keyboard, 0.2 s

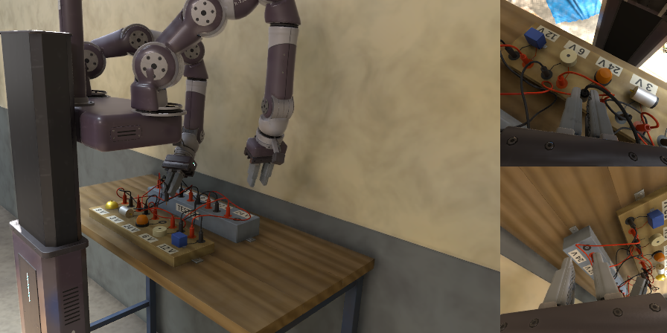R 34 311 1086, -16 93 34, -90 1 -45, 27. L -234 408 1251, -24 70 -67, -93 4 37, 12. Base. Camera 1348, 1 25 97, 100 -5 0

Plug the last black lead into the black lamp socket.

L> a7 f10 s16 l1 x12
